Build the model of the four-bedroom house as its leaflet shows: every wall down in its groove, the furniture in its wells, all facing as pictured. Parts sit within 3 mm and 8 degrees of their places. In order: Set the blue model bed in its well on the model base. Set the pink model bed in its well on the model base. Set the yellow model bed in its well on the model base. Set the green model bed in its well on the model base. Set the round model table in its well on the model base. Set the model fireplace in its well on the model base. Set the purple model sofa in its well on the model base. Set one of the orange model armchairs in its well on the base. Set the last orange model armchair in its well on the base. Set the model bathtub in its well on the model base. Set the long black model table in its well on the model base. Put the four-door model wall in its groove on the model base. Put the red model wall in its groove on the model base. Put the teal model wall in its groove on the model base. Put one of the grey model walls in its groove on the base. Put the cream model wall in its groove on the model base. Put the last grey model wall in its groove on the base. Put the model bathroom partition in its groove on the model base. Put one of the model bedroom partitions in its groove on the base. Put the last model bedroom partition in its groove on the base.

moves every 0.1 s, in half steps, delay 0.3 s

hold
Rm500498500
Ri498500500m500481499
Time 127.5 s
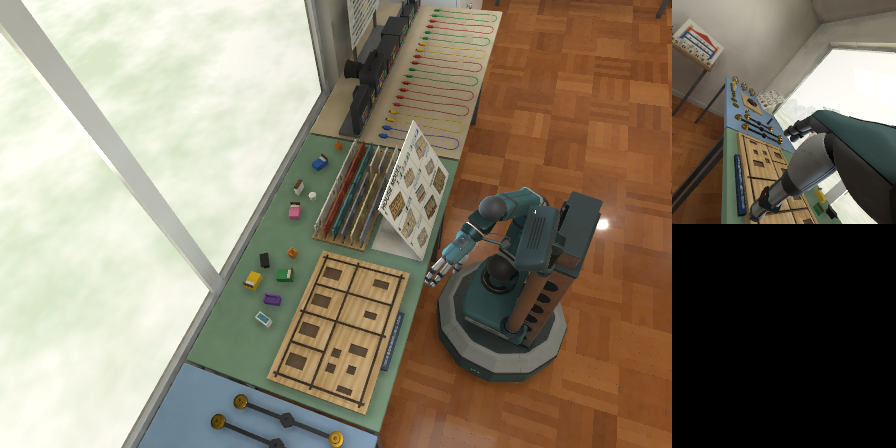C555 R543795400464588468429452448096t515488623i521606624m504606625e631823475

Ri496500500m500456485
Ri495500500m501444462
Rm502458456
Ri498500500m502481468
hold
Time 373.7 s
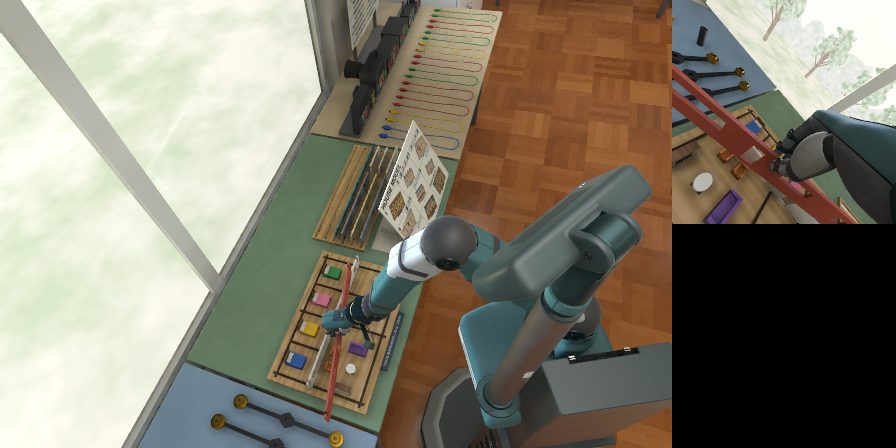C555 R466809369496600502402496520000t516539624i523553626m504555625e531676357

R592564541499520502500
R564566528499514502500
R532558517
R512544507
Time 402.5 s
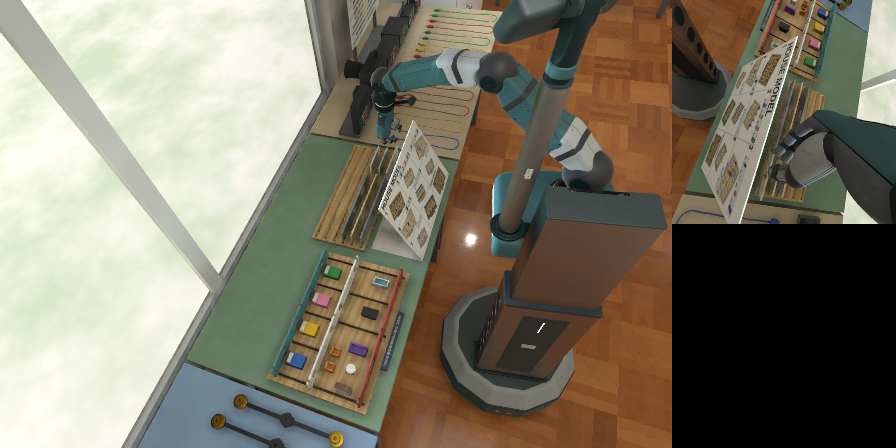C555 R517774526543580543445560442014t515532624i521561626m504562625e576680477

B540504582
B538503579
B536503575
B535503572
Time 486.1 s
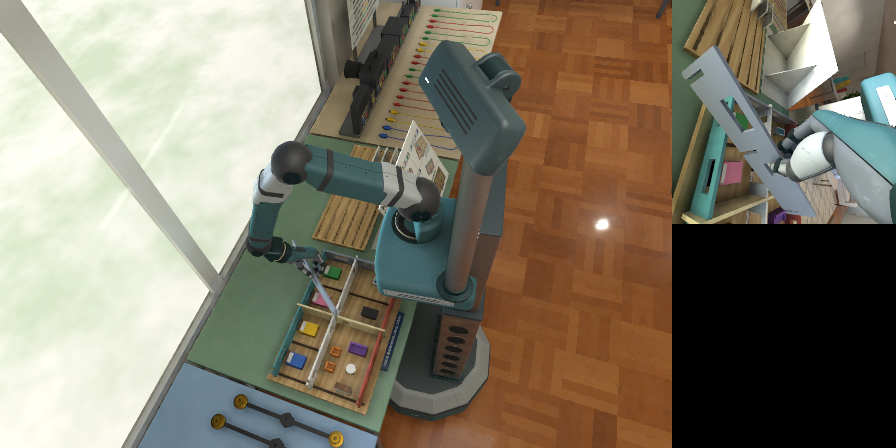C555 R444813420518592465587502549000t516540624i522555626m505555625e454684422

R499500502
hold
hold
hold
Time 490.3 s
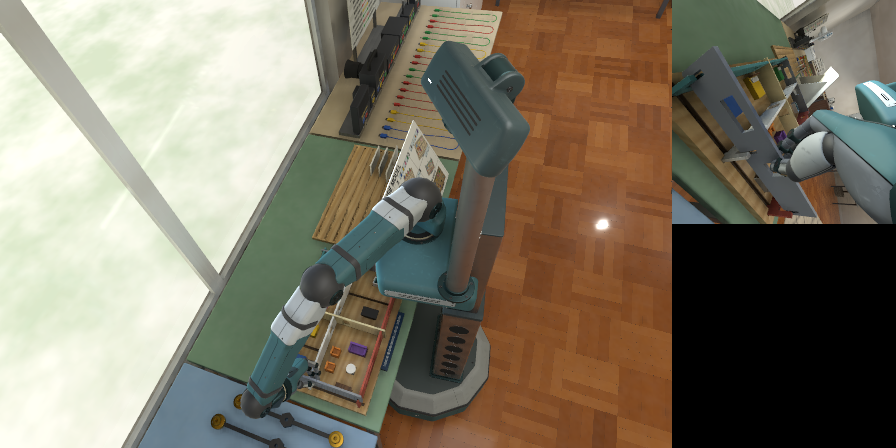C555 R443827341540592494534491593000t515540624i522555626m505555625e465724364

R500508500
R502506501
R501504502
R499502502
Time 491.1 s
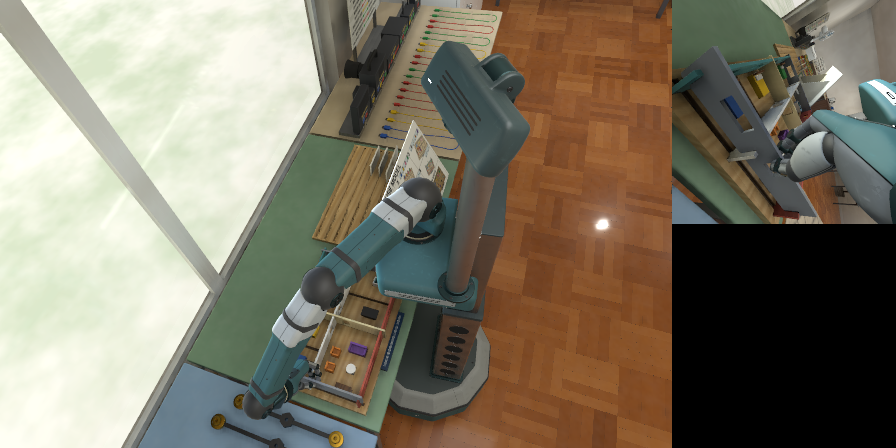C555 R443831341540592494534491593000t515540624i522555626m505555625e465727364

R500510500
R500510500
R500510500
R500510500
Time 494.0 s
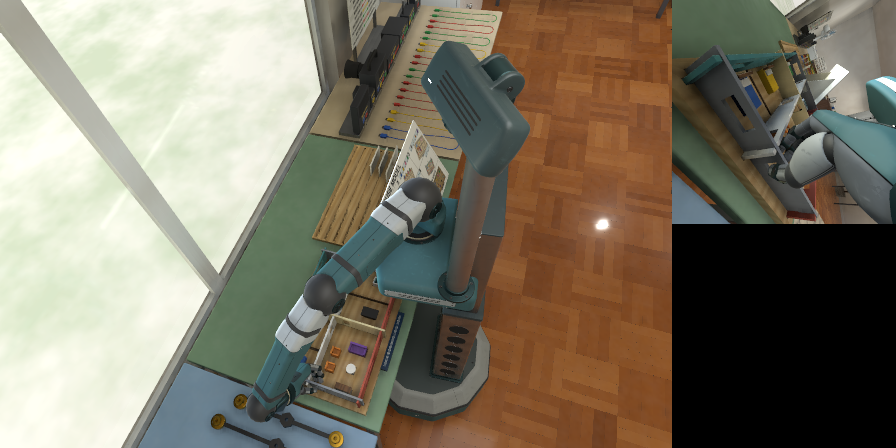C555 R443838341540592494534491593014t515532624i521562625m504561625e465735364

R465438484499506504500
R447444475498508506500
R439454473498508506500
R444466476498508506500
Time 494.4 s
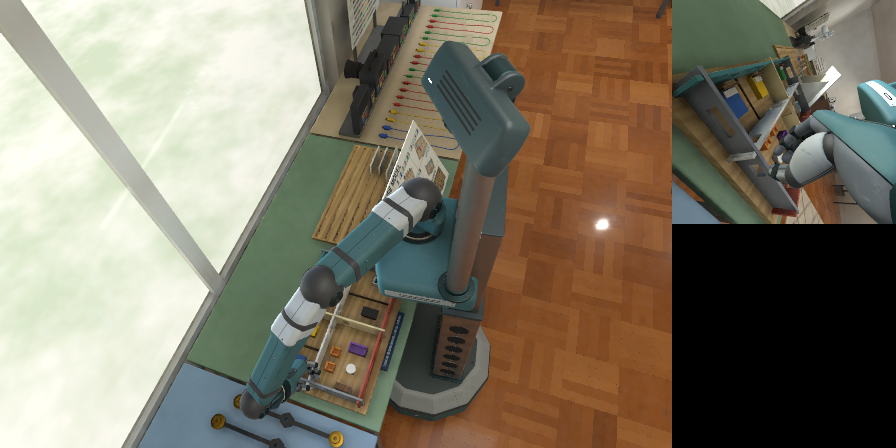C555 R441827340539592493535492593014t515532624i521561625m504561625e465725365

R457476482499506504500
R471484486499504504500
R484492491
hold
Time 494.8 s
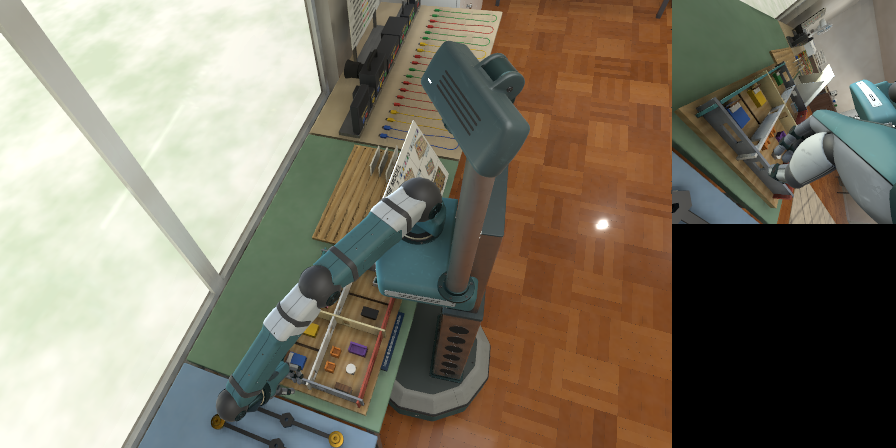C555 R429817335534593490541495591014t515532624i521561625m504561625e463730366

hold
hold
hold
hold
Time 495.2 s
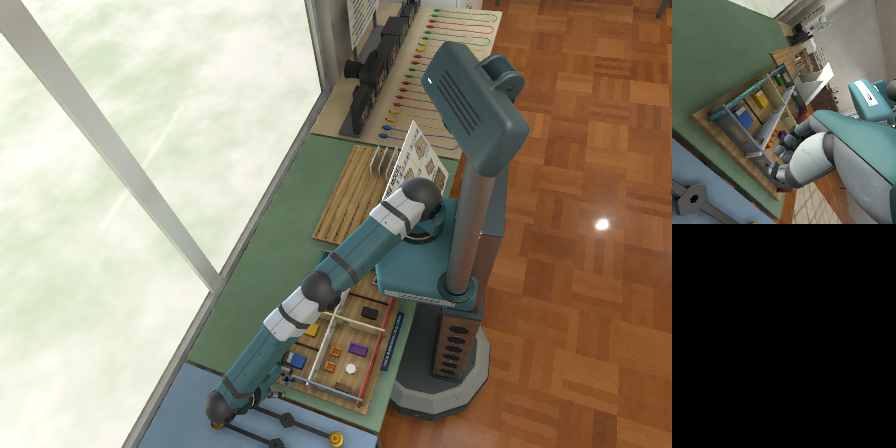C555 R425814332533594489542496591014t515532624i521561625m504561625e462737367

B495500494
B487500484
B478501473
R501498502 B470501463
B461501454
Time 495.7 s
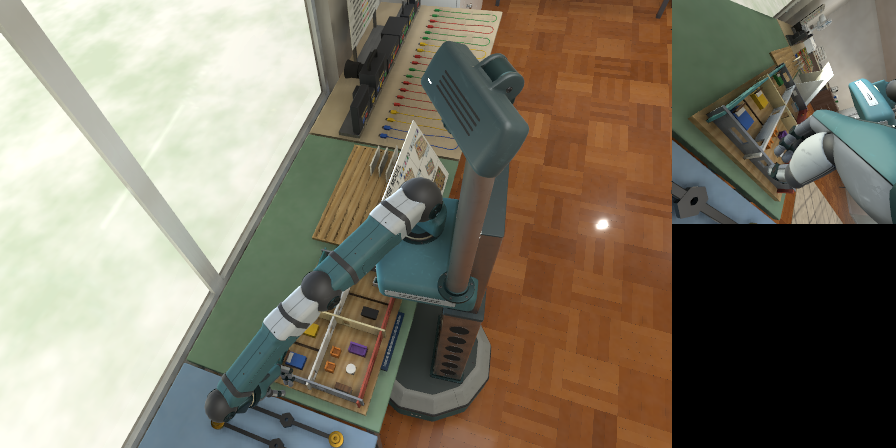C555 R425815334532594489544496590014t515532624i521561625m504561625e463737367

B454502445
R502500500 B448503435
B444503429
R500500502 B441504426
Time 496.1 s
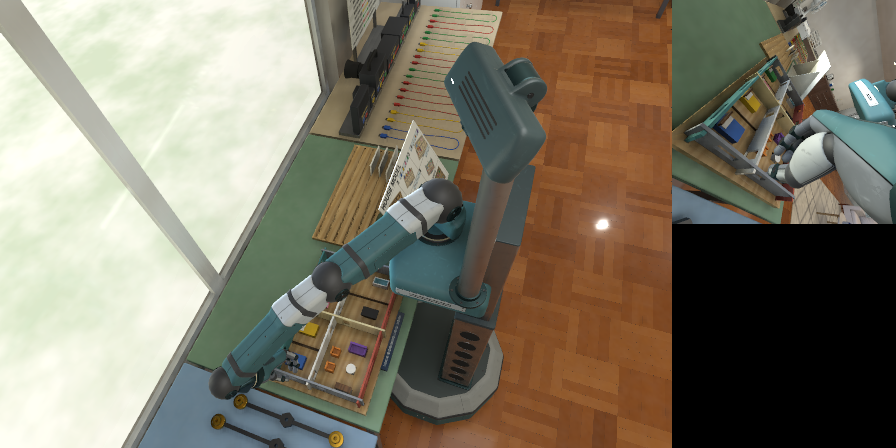C555 R428815345531594485554496584014t515532624i521561625m504561625e469737373

B439504422
B438504420
B439504422
B440504423
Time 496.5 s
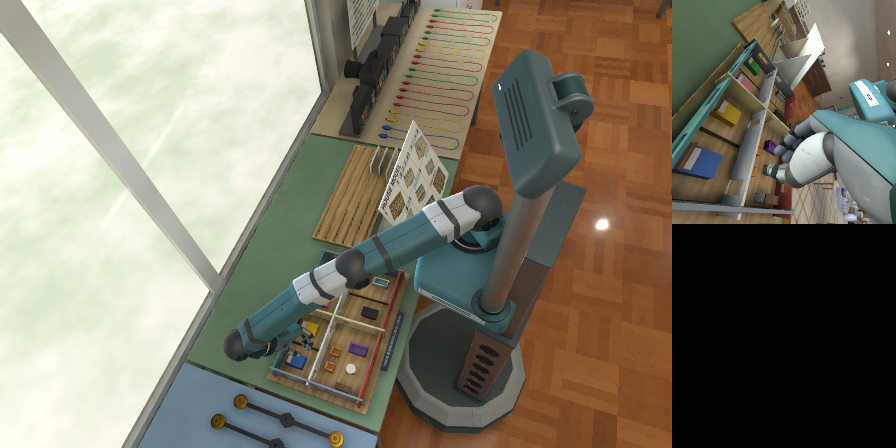C555 R438815362527594478571496570014t515532624i521561625m504561625e483736380

B444504429
B449503435
B456503444
B463502453
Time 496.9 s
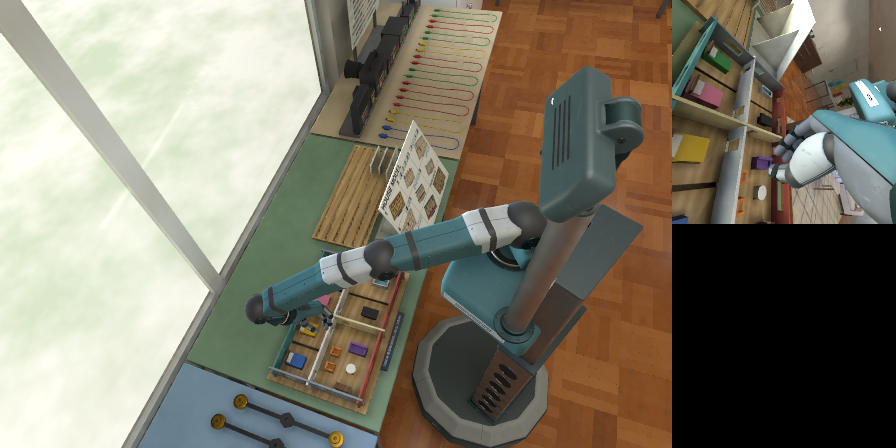C555 R452814377521594473585496552014t515532624i521561625m504561625e499736385

B471502464
R499500498 B480501475
B489501486
R499500498 B498501493
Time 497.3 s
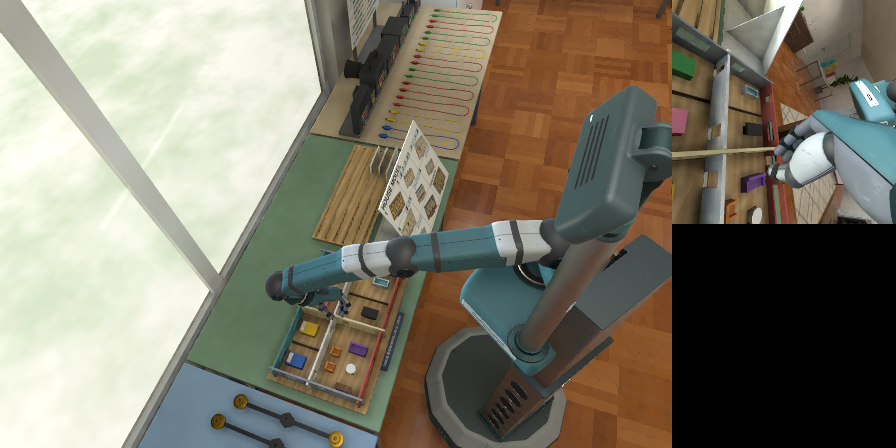C555 R463814386516594470593496537014t515532624i521561625m504561625e513736386

B508501488
B519500476
R499502505 B530500462
B539499451
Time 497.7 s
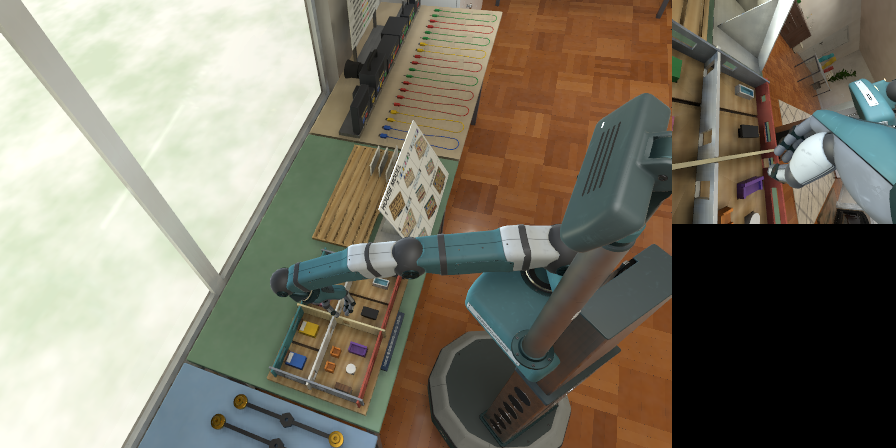C555 R466814387515594470594496534014t515532624i521561625m504561625e516736385

B547498441
R502500506 B554497433
B560496428
B566495423
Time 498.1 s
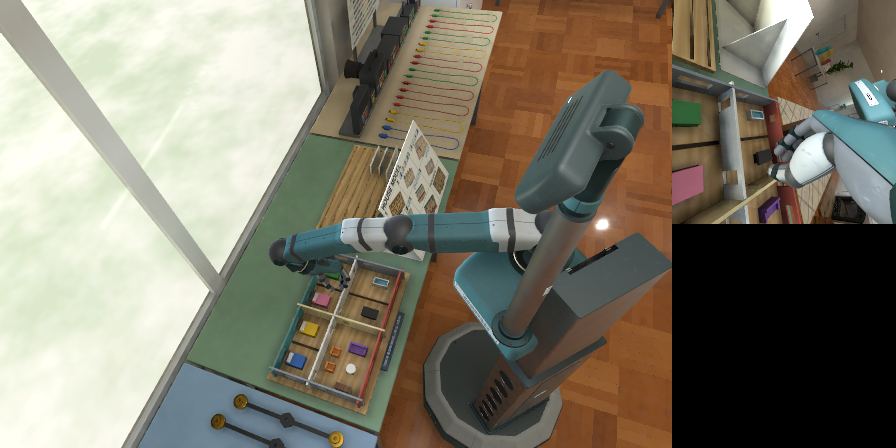C555 R462815414512594468597496525014t515532624i521561625m504561625e513737403

B569494421
B570494420
B569494423
B567494425
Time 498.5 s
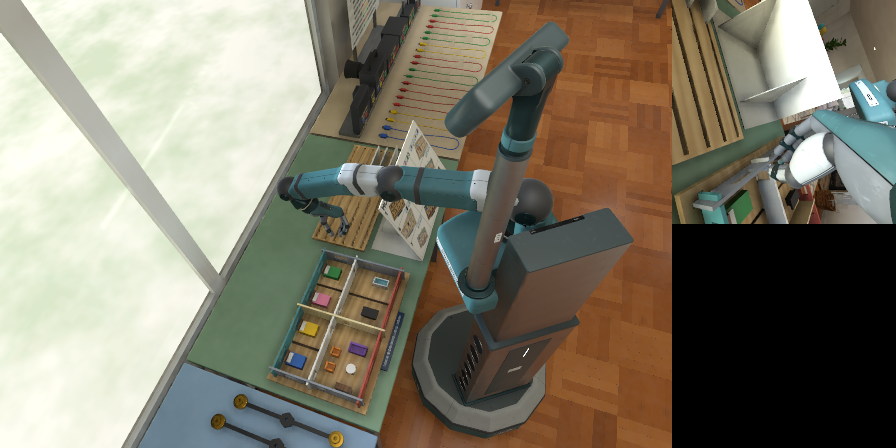C555 R463815467505594466600496504014t515532624i521561625m504561625e511736444

B562495431
B557495438
B551496446
B543497456
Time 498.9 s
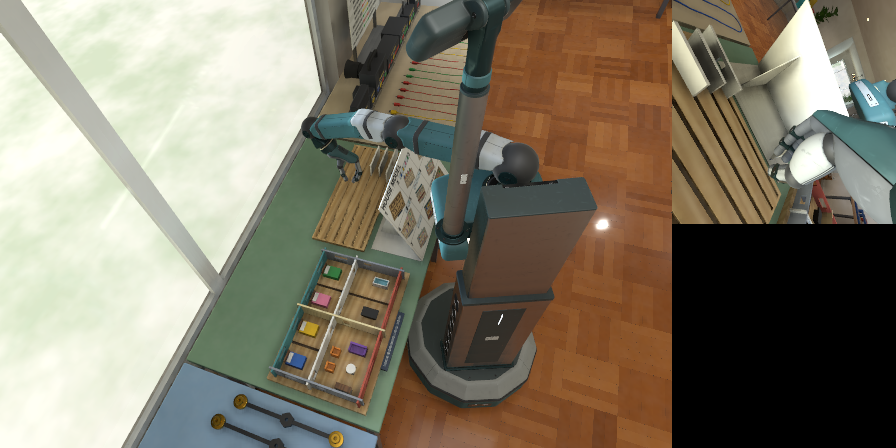C555 R478815525497594466598496481014t515532624i521561625m504561625e519737492

R500498496 B534498466
B524498476
R496498494 B513499487
R496498494
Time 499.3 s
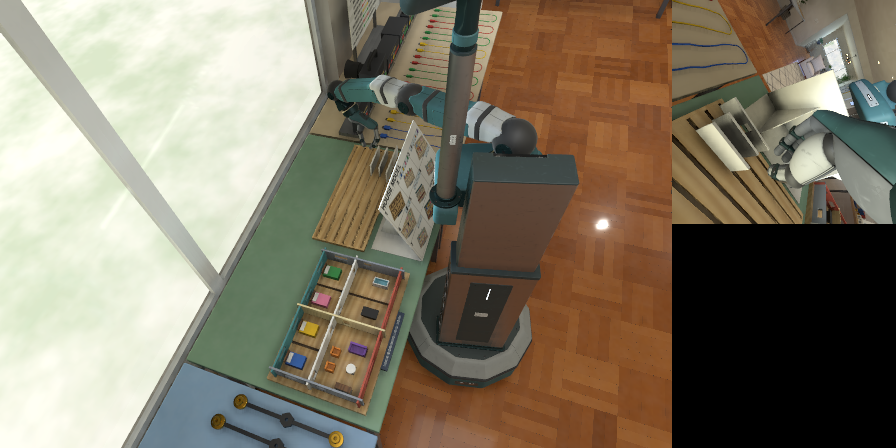C555 R496815562492594466594496466014t515532624i521561625m504561625e532737525

hold
hold
hold
hold
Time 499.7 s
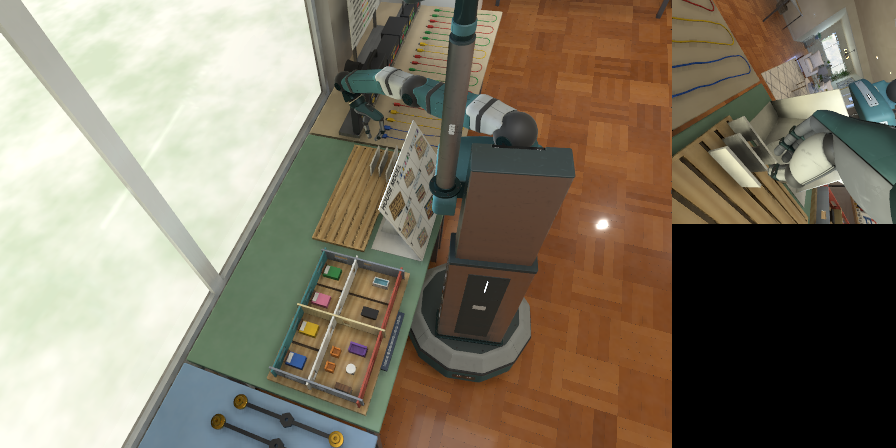C555 R500814569491594467593496463014t515532624i521561625m504561625e537737534

hold
hold
hold
R513514487 B500500500
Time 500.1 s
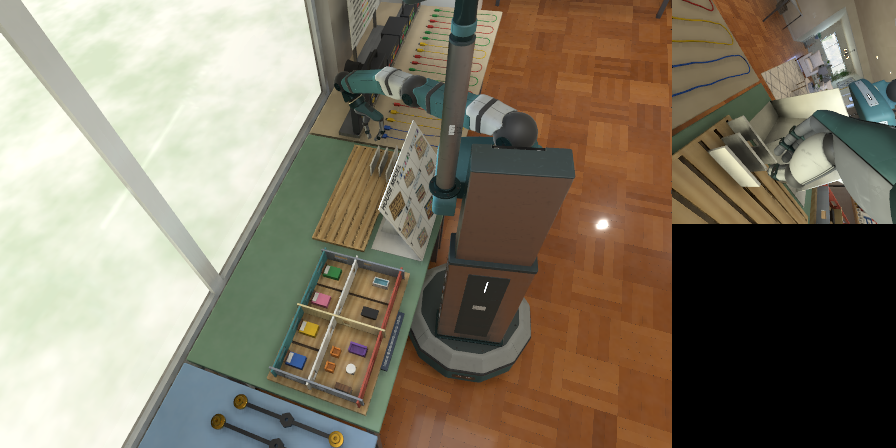C555 R500814569491594467593496463014t515532624i521561625m504561625e537736534

R525530470
R539544454
R546554444
R546554446500498500500
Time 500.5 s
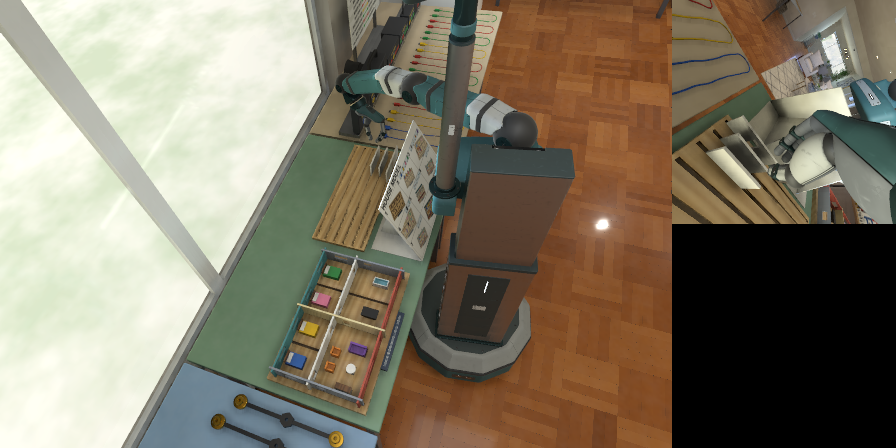C555 R502817567491594467593496463014t515532624i521561625m504561625e537734534

R539546454
R528534465
R519524475
R511512487
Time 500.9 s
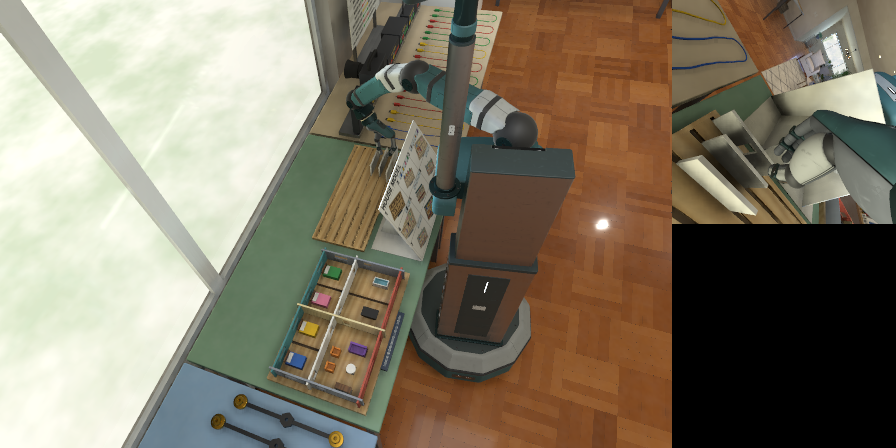C555 R511828557491594467593496464014t515532624i521561625m504561625e536722533

hold
hold
hold
hold
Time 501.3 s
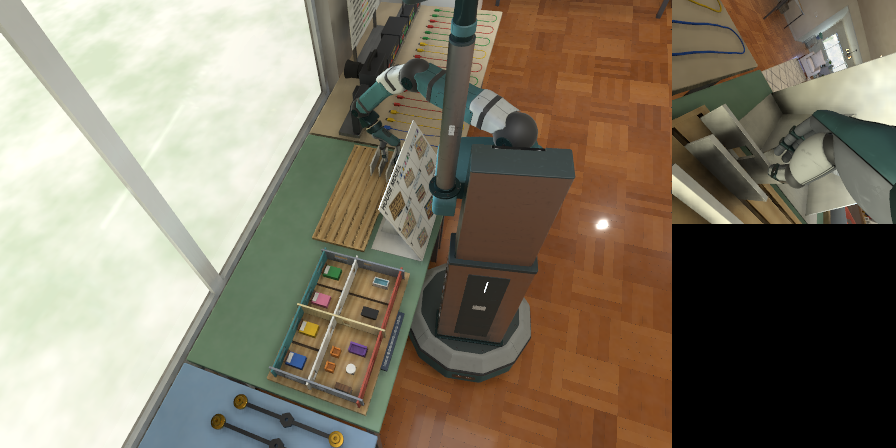C555 R515832552492594467593496464014t515532624i521561625m504561625e536720533

R500508500503500503500
R503516499506500506500
R503522499506500506500
R503524499
R502522501501500503500
R502518501
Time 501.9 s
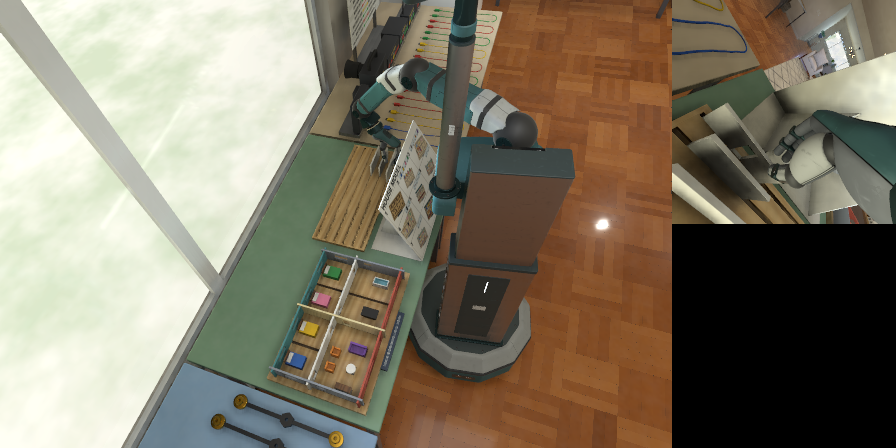C555 R515834552490595469593498464014t515532624i521561625m504561625e536719533

R503510499
hold
hold
hold
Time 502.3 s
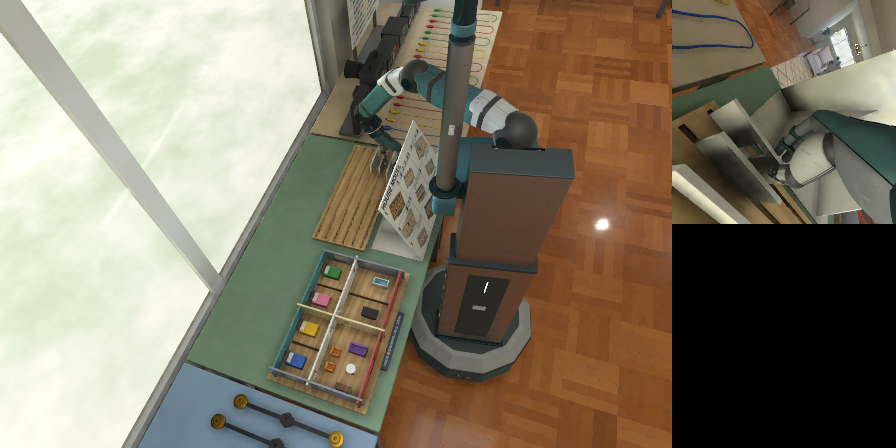C555 R515839552488595471593501464014t515532624i521561625m504561625e536721533

Rt500505500i500495500m500495500
hold
Ri500495500m500495500
Rt500504500i500495500m500495500
Rt500504500i500495500m500495500
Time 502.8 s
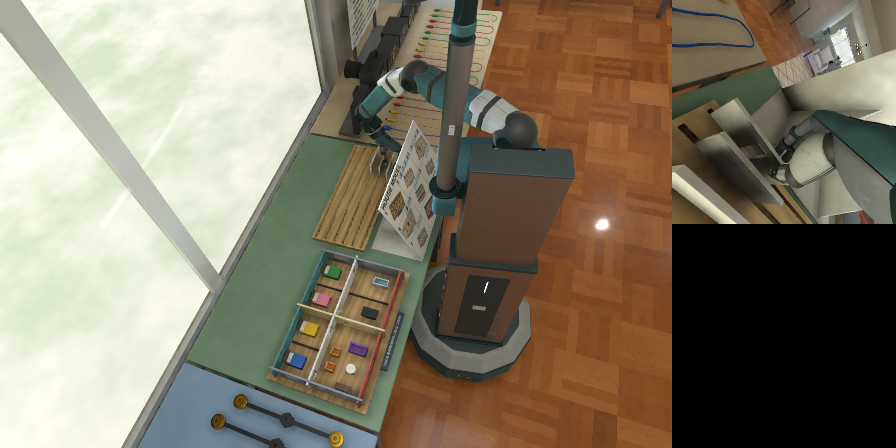C555 R515839552488595471593501464013t515533624i521561625m504560625e536722533

Rt500499500i500494500m500500499
Rt500509497i499495498m500498498
Rt502518493i499490495m500495497
Rt503526489i498487493m500493497
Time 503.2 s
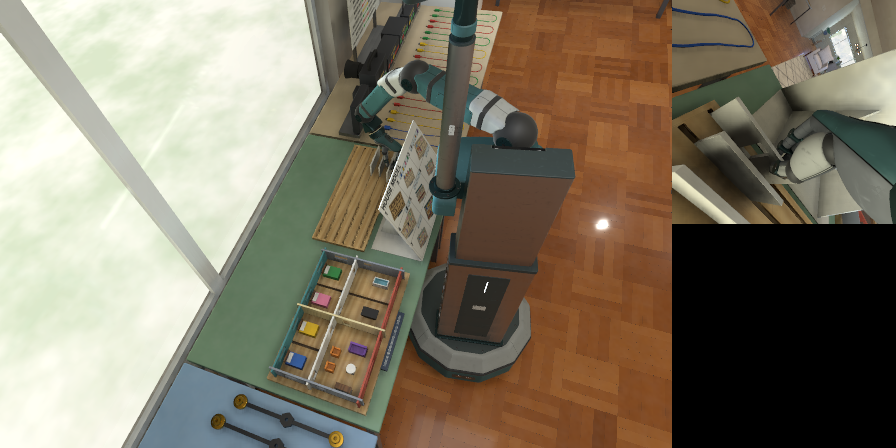C555 R515839552488595471593501464004t515537625i521555626m504555626e536722533

Rt503523490
Ri499485493m501492496
Rt503522491
hold
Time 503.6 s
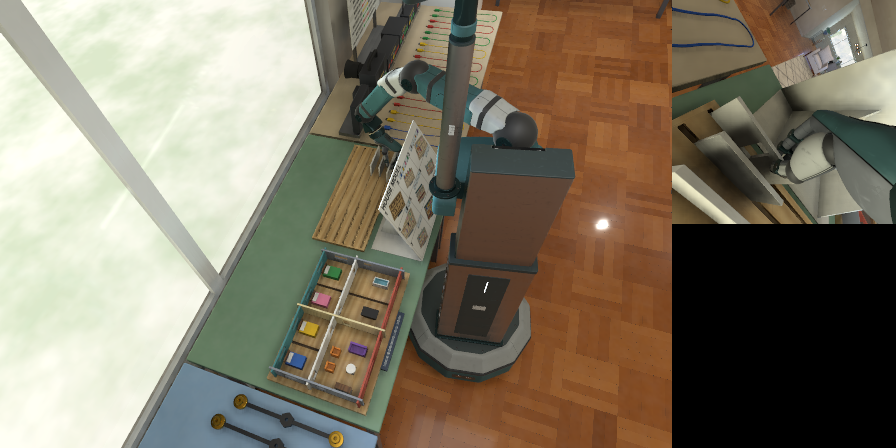C555 R515839552488595471593501464001t515538624i521554625m504555625e536722533

hold
Rt503522491i497489495m500492497
hold
hold
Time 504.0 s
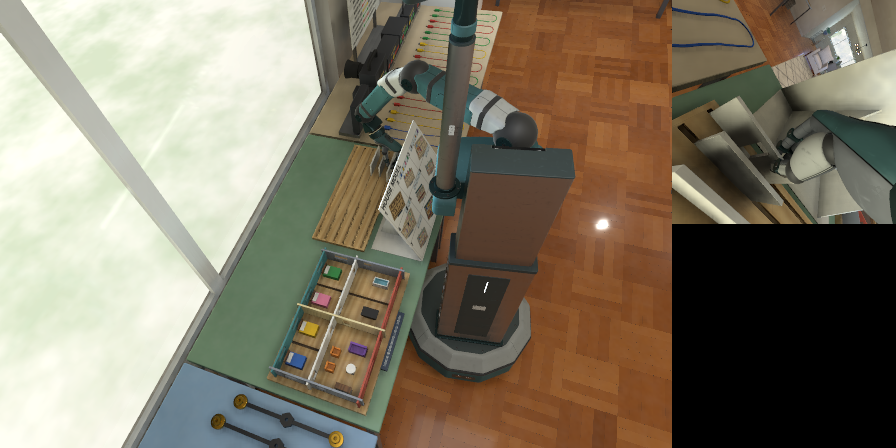C555 R515839552488595471593501464000t516539624i523553625m505554625e536722533

Rt502522491
hold
hold
hold
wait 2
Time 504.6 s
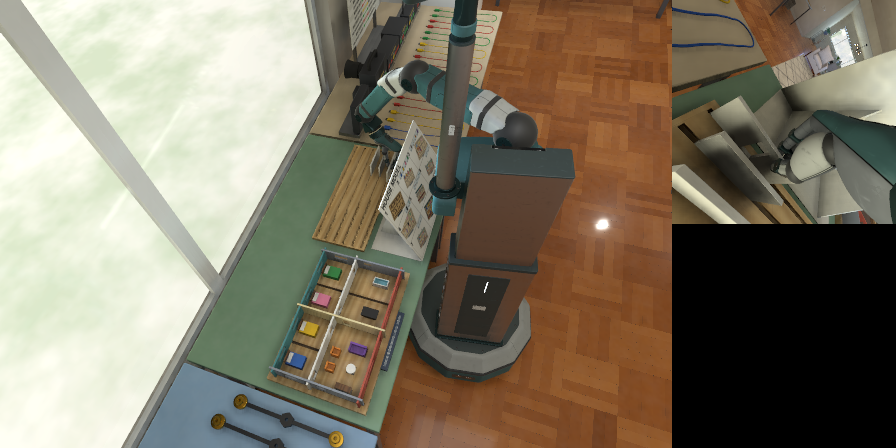C555 R515839552488595471593501464000t515539624i520554625m504555625e536722533

R500478500
R500454500
R500436500
R502428501
R500416500
R500402500
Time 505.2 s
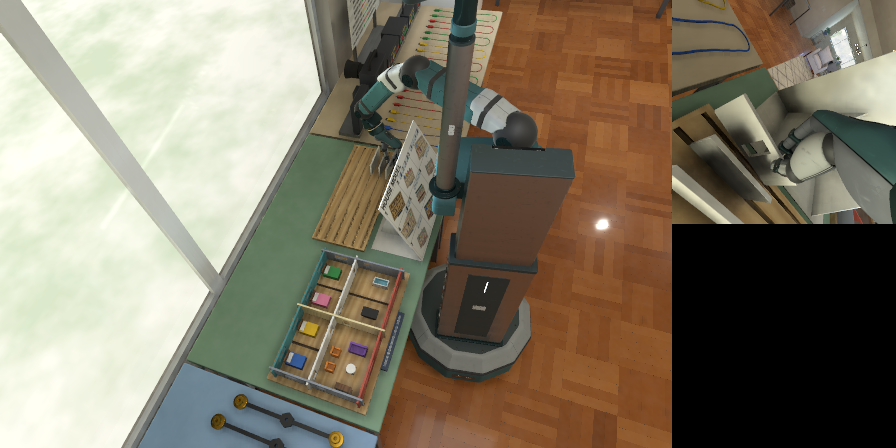C555 R515833552488595471593501464000t516540624i520555626m504554625e537717533

R501392498
R501390498
R500402500
R500420500
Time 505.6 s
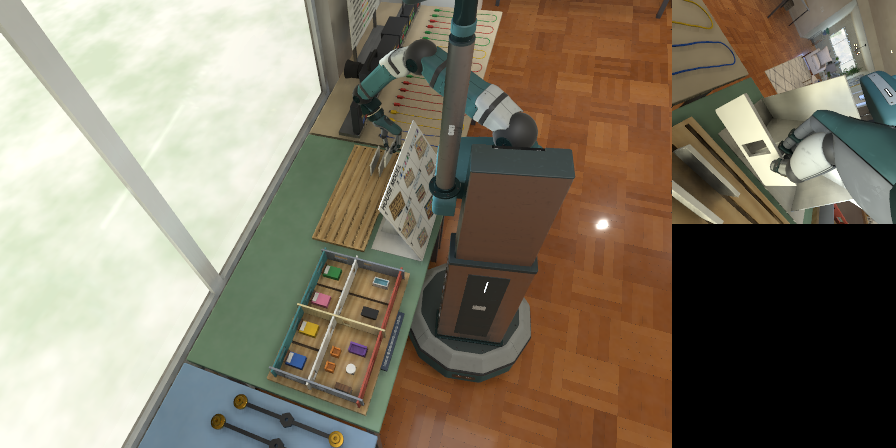C555 R515814552487595471593502464000t516540624i520555626m504554625e539703530

R500442500
R500460500
R500480500
hold
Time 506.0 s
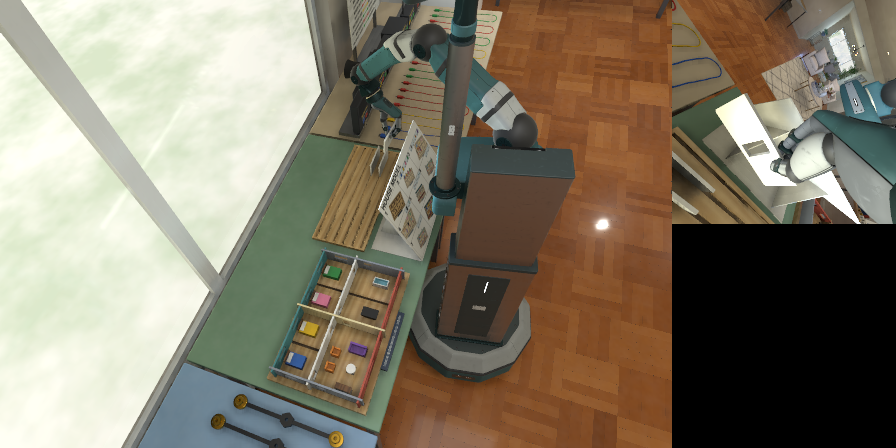C555 R515794552487595471593501464000t516540624i520555626m504554625e544689526

hold
hold
B498500506
B493500516
B488500529
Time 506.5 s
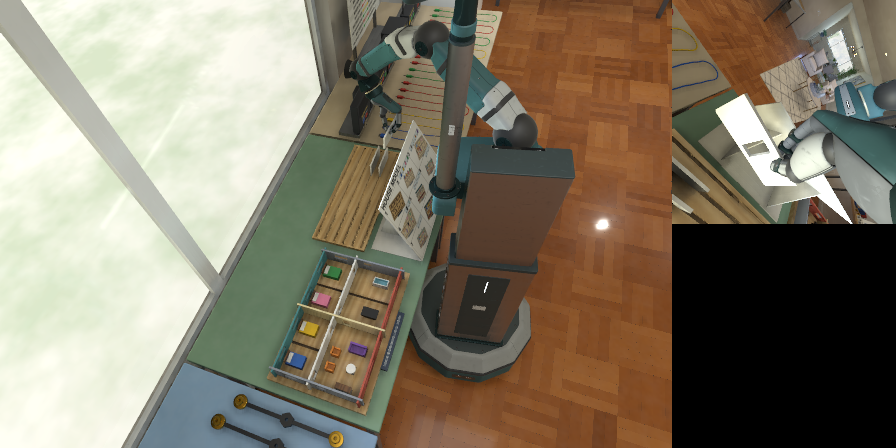C555 R515790552488595471593501464000t516540624i520555626m504554625e545686524

R498498495 B484499540
B480499550
R499498497 B476499558
B473498565
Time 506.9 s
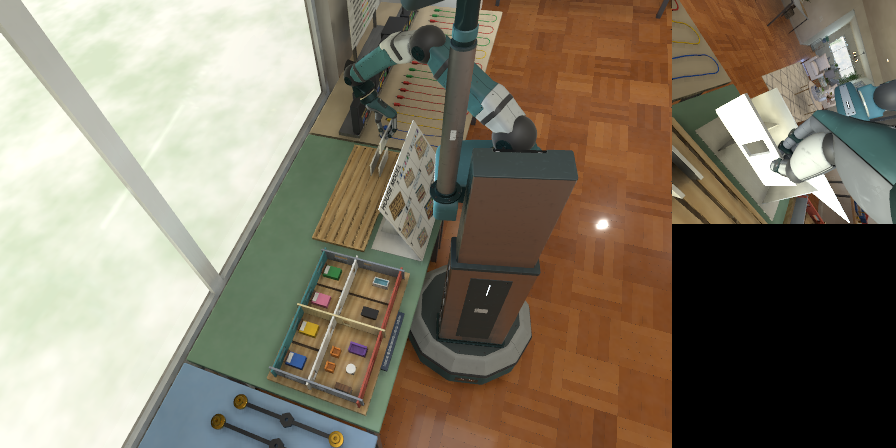C555 R509790544489595470595501470000t516540624i520555626m504554625e542686520

B471498572
R499500497 B469498575
R501500498500500500500 B468498577
B468498579
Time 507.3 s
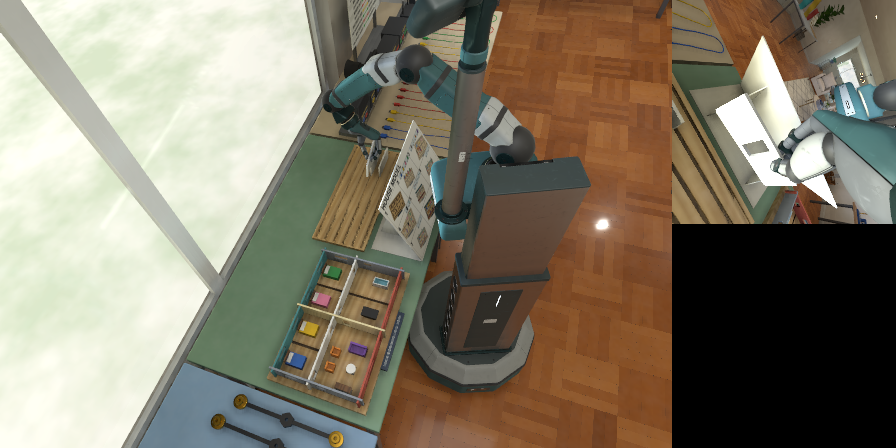C555 R494790516495595468599501488000t516540624i520555626m504554625e531686500

B468498579
B469498575
B472498570
B475498563
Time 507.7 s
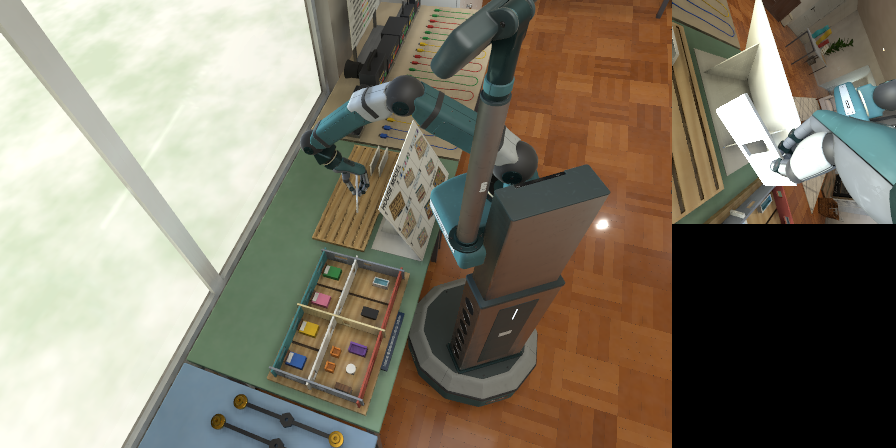C555 R482790478503595468599501511000t516540624i520555626m504554625e522686471

B478499554
B482499544
R500500504 B486499535
B490499525
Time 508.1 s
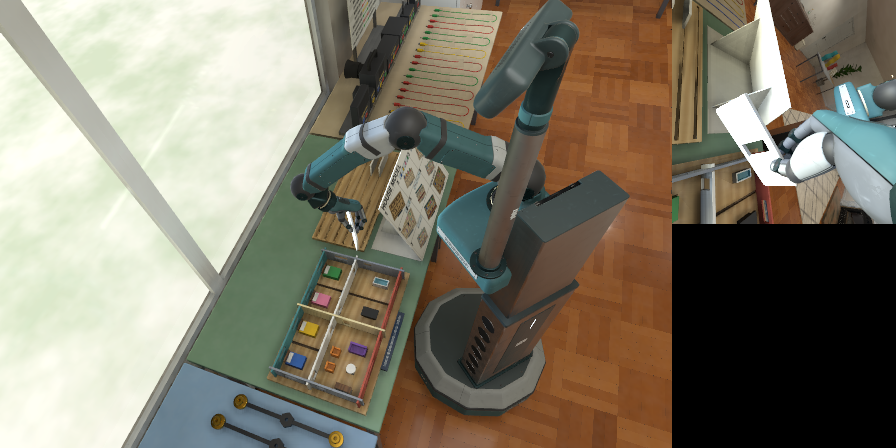C555 R479790443509595470595501531000t516540624i520555626m504554625e519686443

B495499511
R500500504 B502499507
B511500515
B522500529
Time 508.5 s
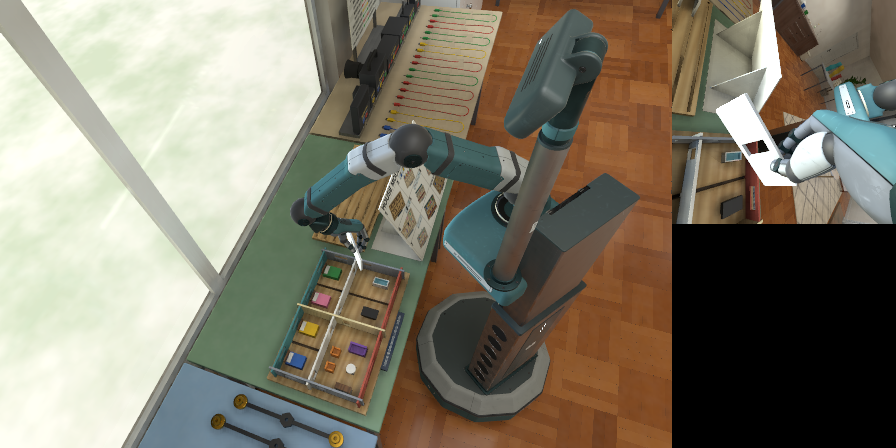C555 R481790427512595471592501539000t516540624i520555626m504554625e521686429

B531501543
R497500499 B539502556
B546502565
B552503571
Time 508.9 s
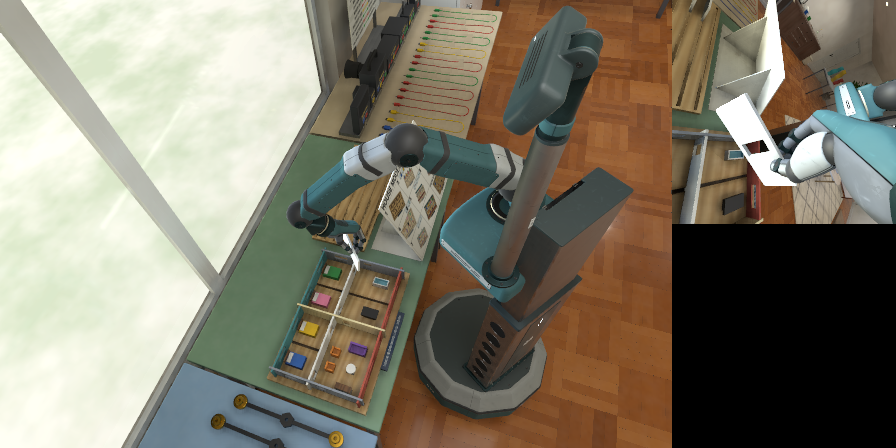C555 R477790427513595471590501544000t516540624i520555626m504554625e518686429

B555504577
B557504580
B558505579
B556504577
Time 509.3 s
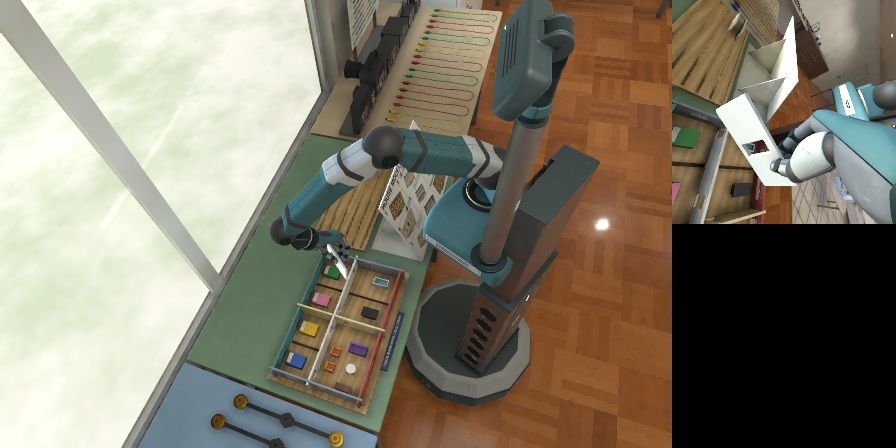C555 R465790419518595474580501560000t516540624i520555626m504554625e506686429

B553504571
B548504564
B541503555
B533502542
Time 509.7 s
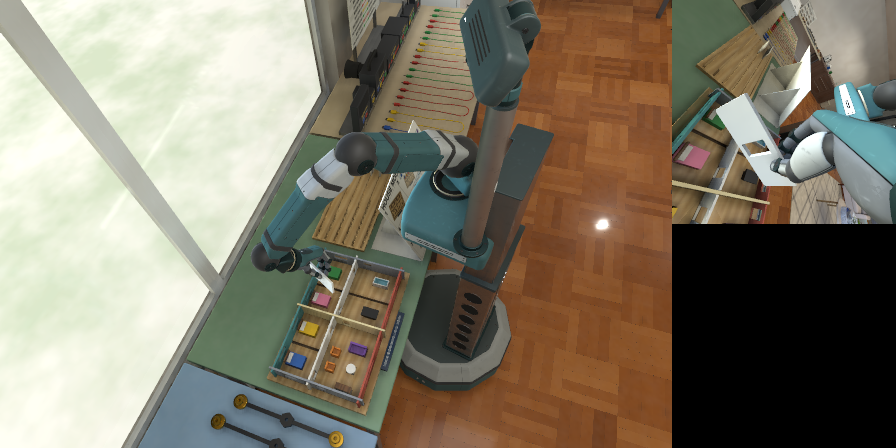C555 R452790406524595479564501577000t516540624i520555626m504554625e490686426

B524502530
R502498502 B514501517
R502498502
hold
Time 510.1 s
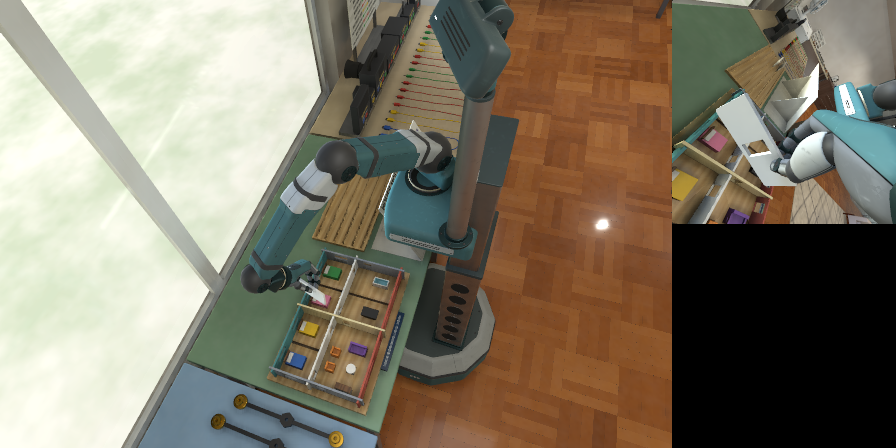C555 R446791397527595483552501586000t516540624i520555626m504554625e479686421

hold
hold
hold
R521512508500498500500 B500500500
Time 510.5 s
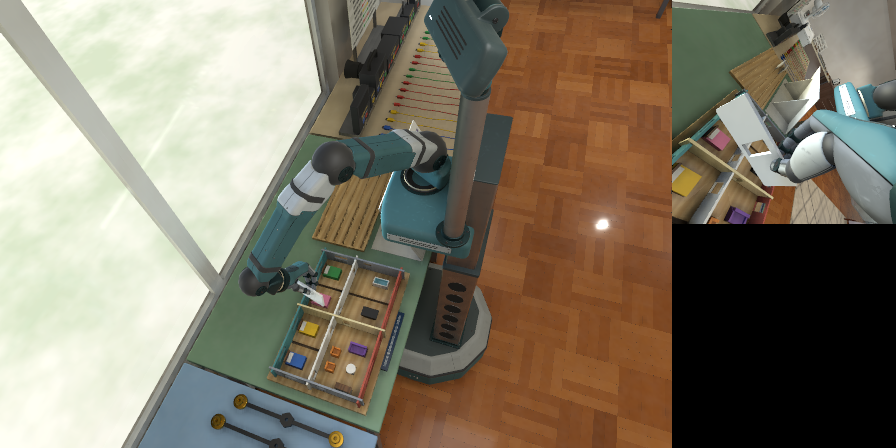C555 R445790396527595483550501586000t516540624i520555626m504554625e477686421

R546526514500496498500
R573540522503492496500
R591550527503490496500
R601556529503488496500
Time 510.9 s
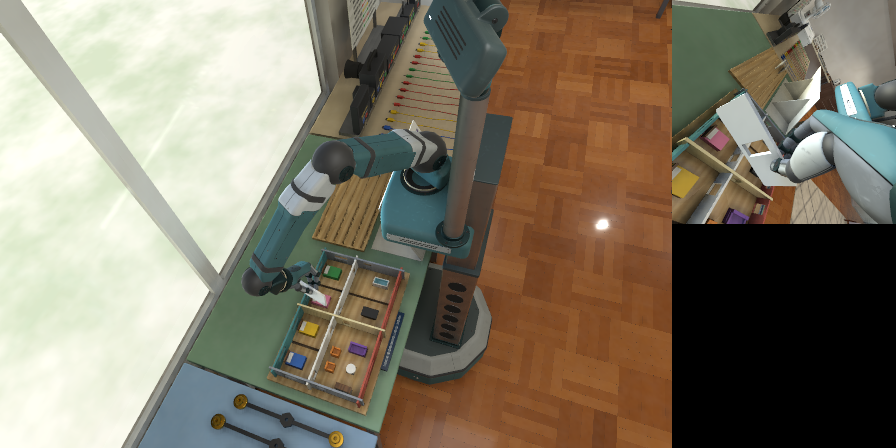C555 R448792397528595484549501587000t516540624i520555626m504554625e477685421

R606558532503486496500
R606560532503484496500
R600558531503482496500
R587550527503482496500
